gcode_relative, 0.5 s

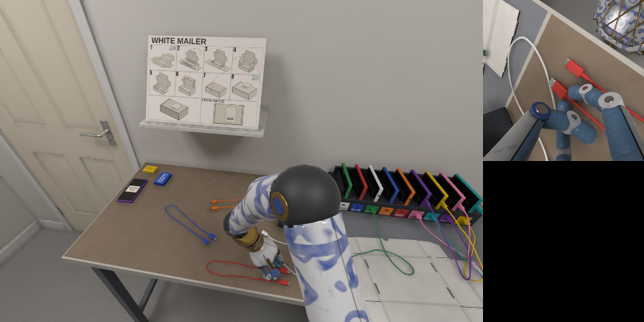R 401 103 19, 3 -56 -83, -3 83 -56, 24, tips 0 28 102, 12 9 146, -15 8 147. Base. Camera 25 166 721, 79 13 -60, 17 -99 0

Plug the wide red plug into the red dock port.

G91 G1 X0.4 Y0.5 Z-0.3 A0.0 B0.0 C0.0 S25.6
M100 (thumb) 0.0 0.1 1.2
M100 (index) 5.4 -1.1 0.8
M100 (middle) 4.2 0.0 -0.5
